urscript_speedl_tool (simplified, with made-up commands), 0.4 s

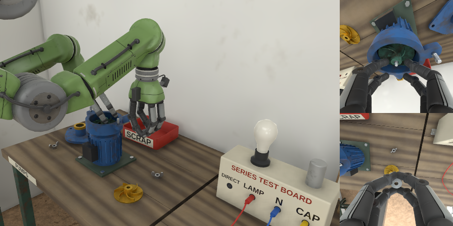R -50 374 754, 0 100 0, 82 0 -57, 0, tips 19 -3 146, 18 6 147, -18 5 146, -18 -4 146. L -189 402 921, 44 88 19, -38 0 92, 32, tips 19 24 147, 18 -24 147, -18 -24 147, -18 24 147. Base. Camera 576, 1 39 92, 100 -4 0

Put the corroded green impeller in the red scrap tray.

right: speedl(in_tool([0.000, 0.000, 0.000, 0.00, 0.00, 0.00]), a=5)
right: rq_move(255)
right: set_thumb([0.000, 0.000, 0.000])
right: set_index([0.000, 0.000, 0.000])
right: set_middle([0.000, 0.000, 0.000])
right: set_ring([0.000, 0.000, 0.000])
left: speedl(in_tool([0.001, 0.002, 0.001, 0.00, 0.00, 0.00]), a=5)
left: rq_move(202)
left: set_thumb([0.000, -0.011, -0.001])
left: set_index([0.000, 0.011, 0.000])
left: set_middle([0.000, 0.011, 0.000])
left: set_ring([0.000, -0.011, 0.000])
set_base([0.000, 0.000, 0.000])
